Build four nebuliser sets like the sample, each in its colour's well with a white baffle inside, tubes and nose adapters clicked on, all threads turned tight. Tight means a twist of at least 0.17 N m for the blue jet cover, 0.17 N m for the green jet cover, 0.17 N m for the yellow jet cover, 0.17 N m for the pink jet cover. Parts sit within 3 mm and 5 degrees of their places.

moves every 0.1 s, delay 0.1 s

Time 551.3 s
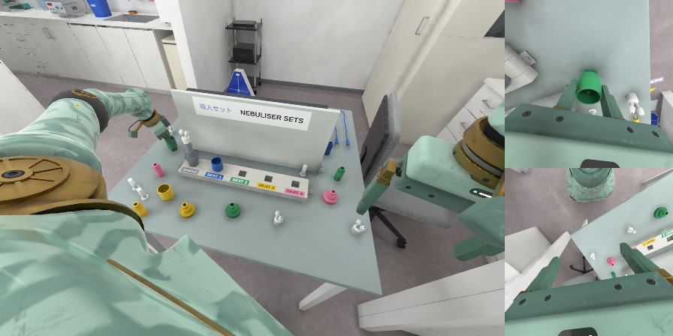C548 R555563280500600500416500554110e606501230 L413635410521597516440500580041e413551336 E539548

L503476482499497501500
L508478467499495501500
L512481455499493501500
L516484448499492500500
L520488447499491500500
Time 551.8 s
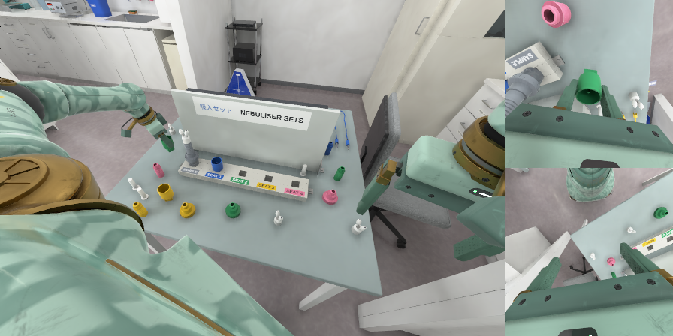C548 R555563280500600500416500554110e606501231 L417624395517597517434499575041e396540324 E539548

L524490448499491499500
L531492452499491499500
L537493457500492499500
L545492465500492499500
L551491473499491499500
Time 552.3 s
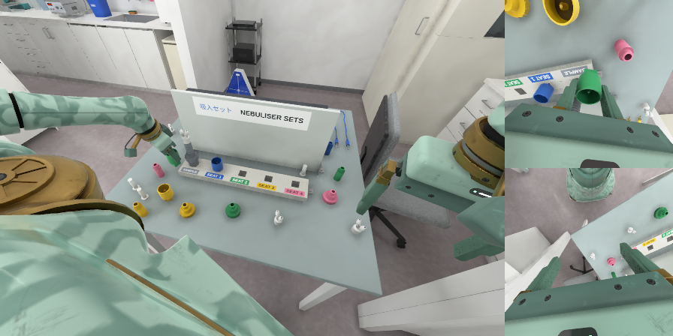C548 R555563280500600500416500554110e606501231 L432619371516597521423499564041e384535309 E539548

L554494479498491500500
L555498482497491501500
L556504486497491501500
L556509491497491502500
L556511499498491501500
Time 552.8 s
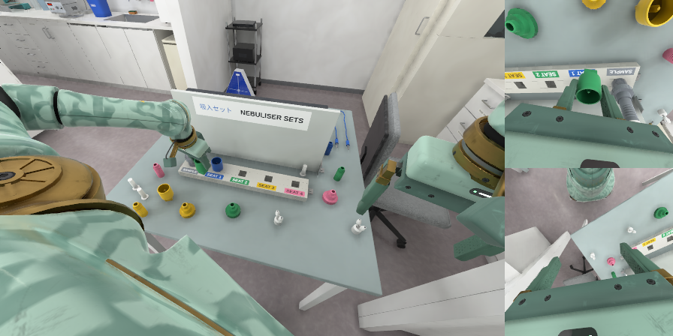C548 R555563280500600500416500554110e606501231 L460618362511598519414500551041e392537320 E539548

L556509506500491499500
L554505513502491498500
L549503516504492498500e542512526
L536507514504494498500
L521512509
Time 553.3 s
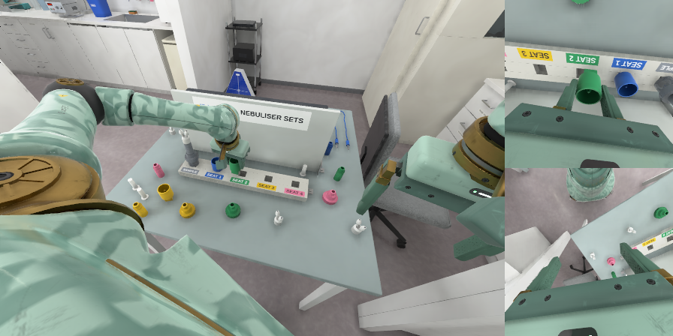C548 R555563280500600500416500554110e606501230 L487622366509597522407500537041e414547337 E539548

L508511504501499499500
L502505501
hold
L499500499
hold
hold
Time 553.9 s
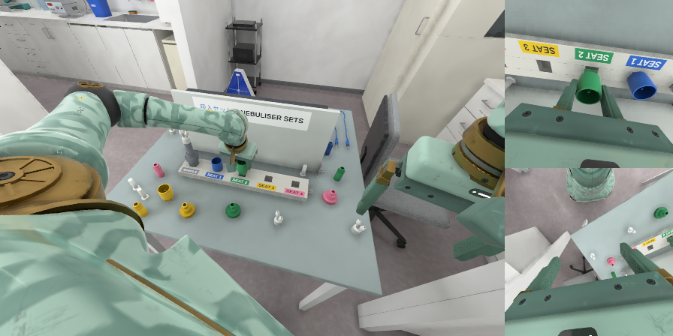C548 R555564281500600500416500554110e606501231 L491626368509597524407500536041e419549340 E539548

hold
L499506500501498501500
L499512501
L499516501
L499514501501499500500
L500509500
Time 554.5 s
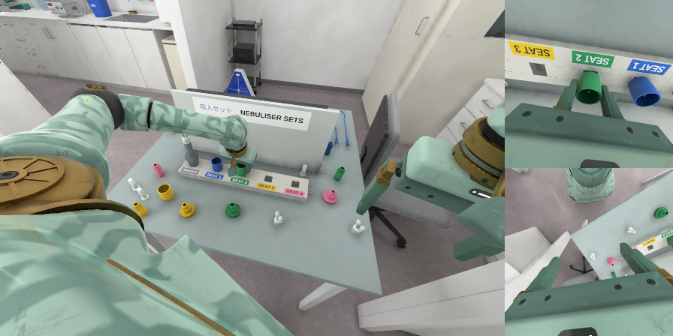C548 R555564280500600500416500554110e606501230 L491631369508597525406499534041e420551340 E539548

L500503499
hold
hold
L500501500499500500515
hold
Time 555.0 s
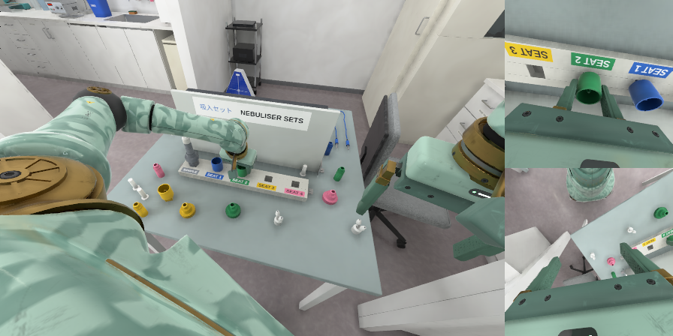C548 R555564281500600500416500554110e606501231 L491632369508596526406499533041e421552340 E539548

hold
hold
L499499499
hold
hold
hold
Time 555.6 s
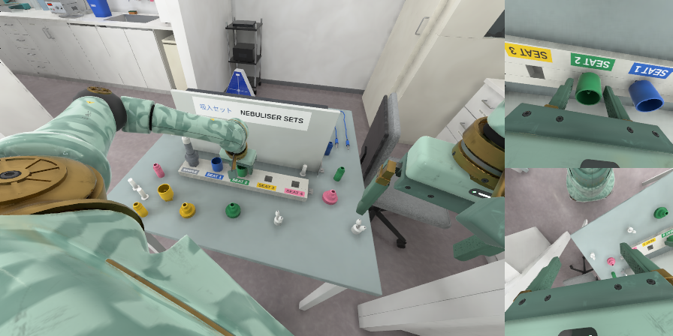C548 R555564281500600500416500554110e606501231 L490633369508596525406499533056e421552340 E539548

L500490500
L500478499
L499462499
L495454497
L482459493498501501500
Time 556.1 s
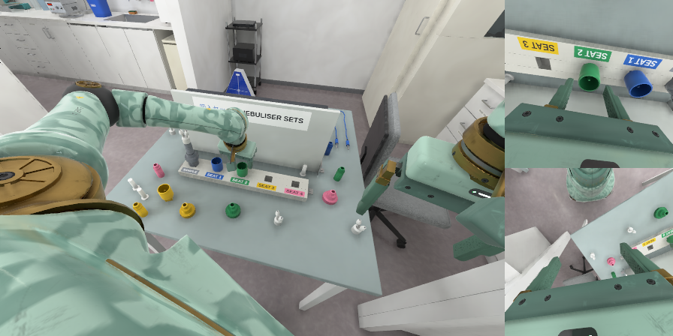C548 R555564280500600500416500554110e606501230 L490622368508596525406499533056e419549340 E539548

L467473487496501502500
L455491483495501502500
L449503481494502502503
L446508480494502502500
L446508480494501502500
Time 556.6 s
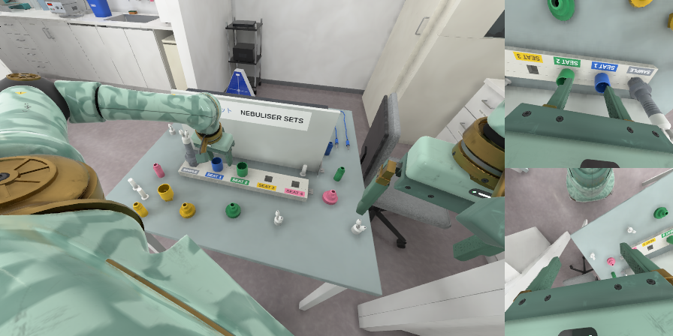C548 R555564281500600500416500554110e606501231 L471614361506598518407499536059e403542331 E539548

L446508480493501503500
L446509480493501503500e472488467
L446509480494502503500e475489465
L447508479494502502503e478490464
L449508480494501502500
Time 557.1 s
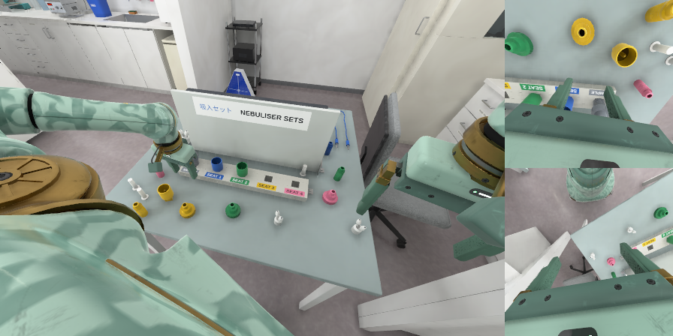C548 R555563280500600500416500554110e606501230 L443618351502600507408499538061e387535313 E539548

L454508483495501502500
L468512488496501502500
L482516493
L493513498
L498506499500500501500
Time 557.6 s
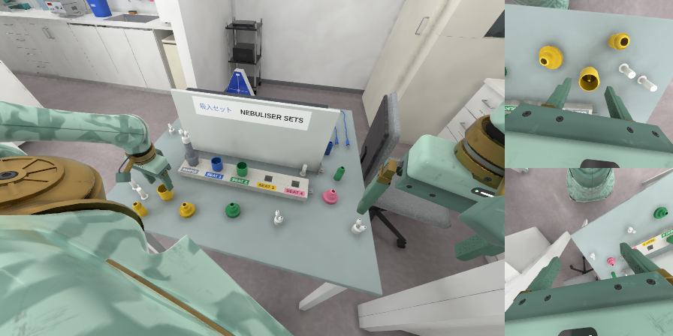C548 R555563280500600500416500554110e606501230 L426624344500600500408500540062e381531302 E539548

hold
L500500500
hold
hold
hold
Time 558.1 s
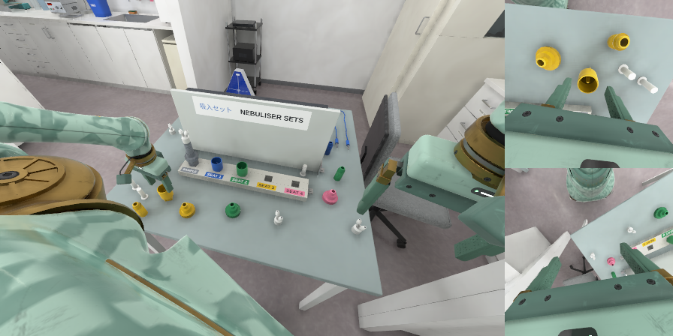C548 R555563280500600500416500554110e606501230 L425625344499600500408499540062e381531303 E539548

hold
L501510500500500500494
L502520500500500499492
L501523500
L500519500
L500511500500500500500
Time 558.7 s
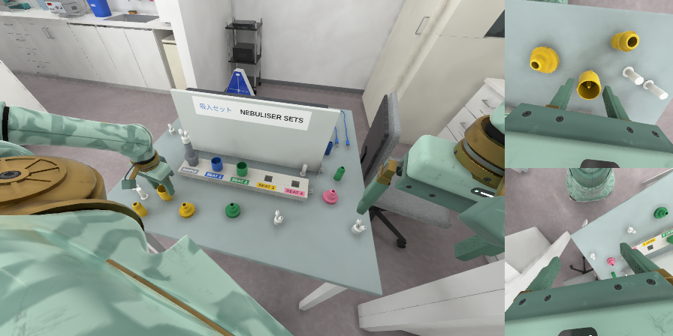C548 R555563280500600500416500554110e606501230 L426631344500600500408500540054e383532306 E539548

hold
hold
L500499499500500500484
hold
hold
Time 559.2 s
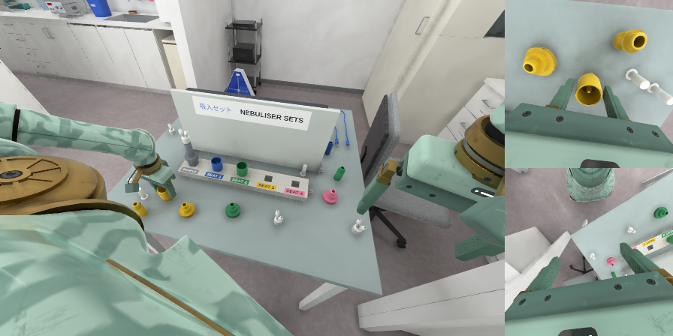C548 R555563280500600500416500554110e606501230 L426634344500600500408500540046e384533308 E539548

hold
hold
L500500500500500500496
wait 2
L500491500
L503482500e496499492
L515478502500503500500e499501498
L530480505500505500500e506506511
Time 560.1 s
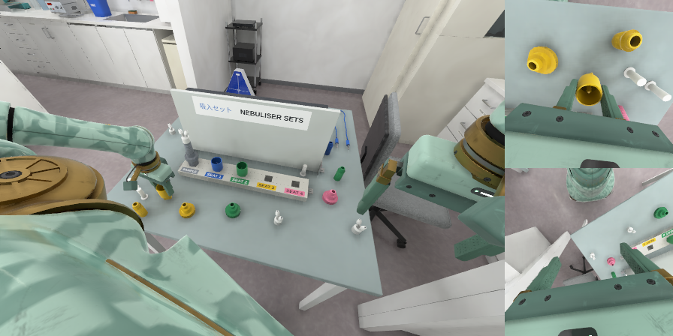C548 R555563280500600500416500554110e606501230 L426631344500600500408500540041e383533306 E539548

L542485508500507500500
L550488510500509500500
L553490510500509500500
L553490510500509500500
L553490510500509500500
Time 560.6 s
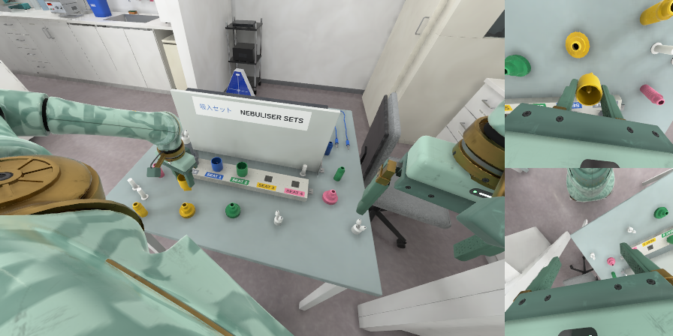C548 R555563280500600500416500554110e606501230 L447624349500600500414500551041e390537318 E539548

L553490509500509500500
L553489509500509499500
L553489510500509499500
L553489510500509500500e542505528
L553490509501509500500e546502526
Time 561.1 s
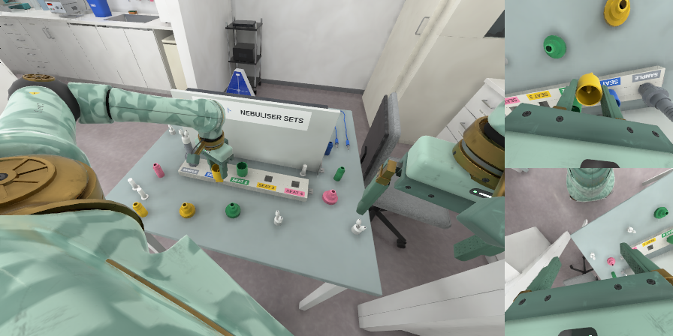C548 R555563280500600500416500554110e606501230 L475618354500600500423500564041e408544335 E539548

L552489509501509500500
L552490509500509499500
L552492510500509499500
L549496509501509500500
L539510507501507500500
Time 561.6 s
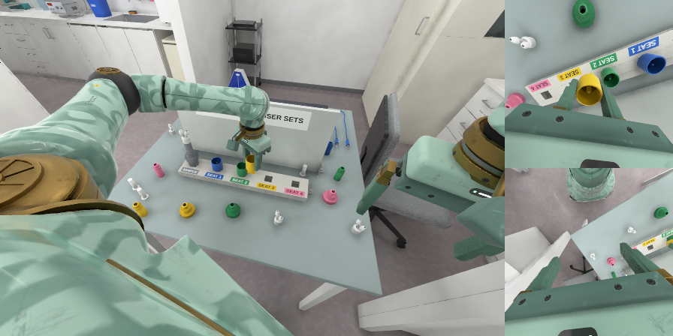C548 R555563280500600500416500554110e606501231 L502614359500600499435500576041e433545346 E539548

L527525505501505499500
L513531502
L503527501
L499517500500500500500
L499508500
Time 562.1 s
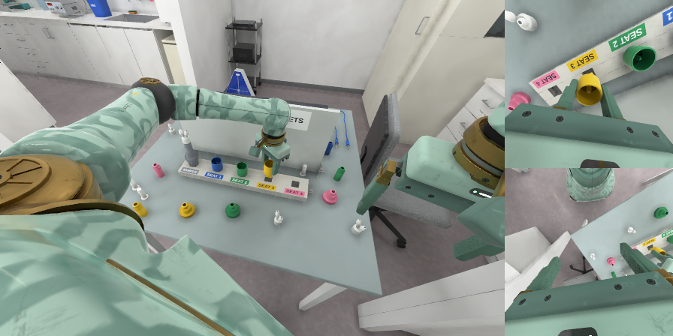C548 R555563280500600500416500554110e606501230 L515624361500600500441500581041e446551347 E539548

hold
hold
hold
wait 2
L499501500500498499500
L499503500500496499500
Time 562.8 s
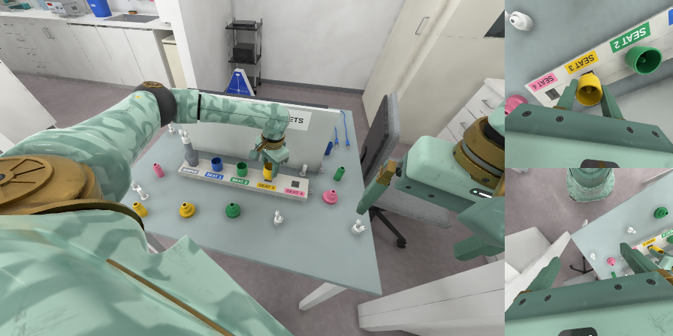C548 R555563280500600500416500554110e606501230 L515626361500600500441500581041e447552347 E539548

L499508500500496499500
L500512500500497499500
L500513499
L500511499
L500506500
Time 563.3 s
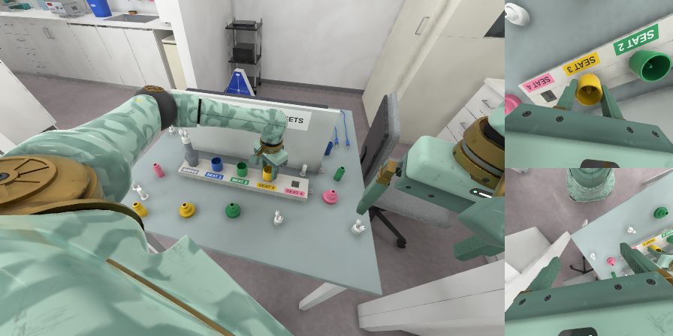C548 R555563280500600500416500554110e606501230 L514631361501600500437501578041e446555346 E539548

hold
hold
L500500499500500500515
hold
hold
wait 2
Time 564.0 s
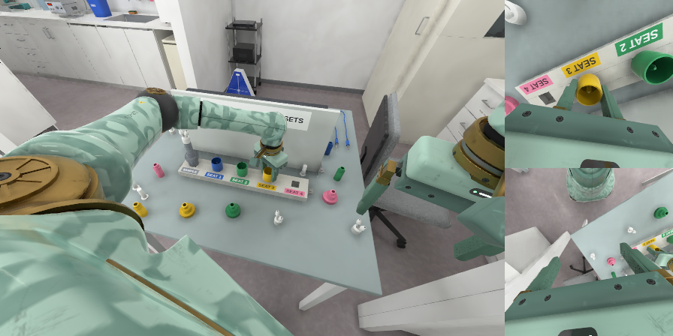C548 R555563280500600500416500554110e606501230 L514633361501600500437501578041e447555346 E539548

hold
hold
hold
L499490500
L499479500
L498463500
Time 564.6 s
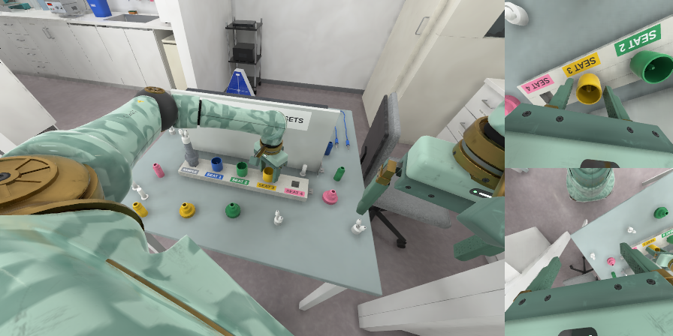C548 R555563280500600500416500554110e606501230 L514630361501600500437501578056e446555346 E539548

L495454499500500500497
L482457499
L467470498
L455486498500499501500
L448497498500499501497
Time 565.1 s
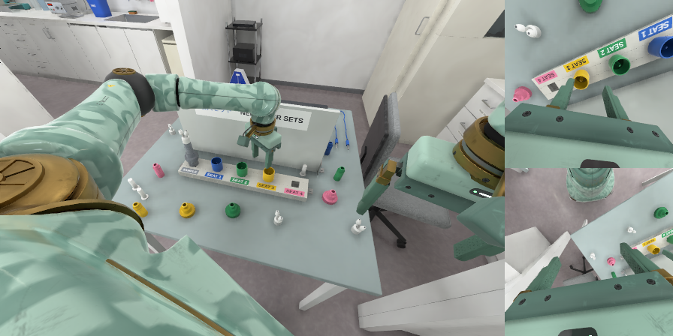C548 R555563280500600500416500554110e606501230 L505612361502600501437501578053e437546346 E539548

L444504497
L444505497
L444505497
L444504497499499501496
L445504497
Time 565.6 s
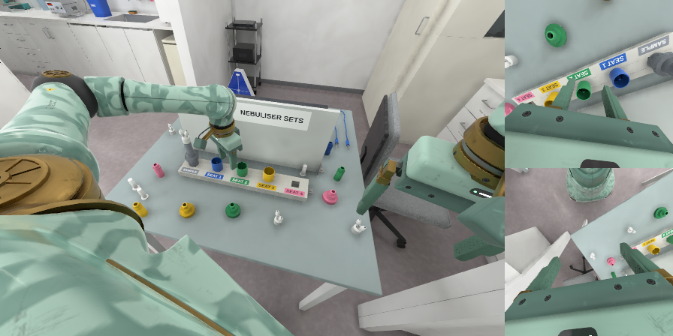C548 R555563280500600500416500554110e606501230 L477614360501600501436500577046e412543337 E539548

L445504497
L445505497500499500500
L445505497500499500497
L445505497
L445504497
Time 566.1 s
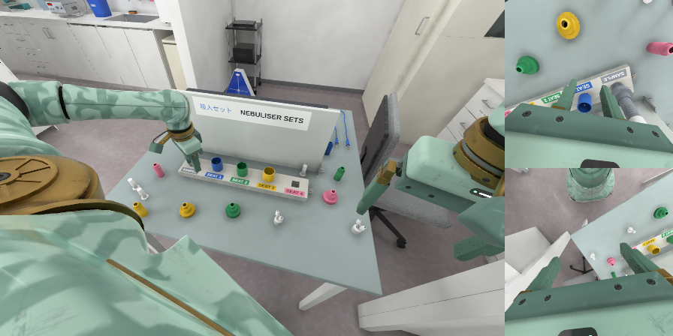C548 R555563280500600500416500554110e606501230 L448616358501600500435501576043e393538321 E539548

L445504497500499501500e479492469
L445504497500499501496e482495470
L445504497e484495470
L445505497e487494473
L445505497e489495475
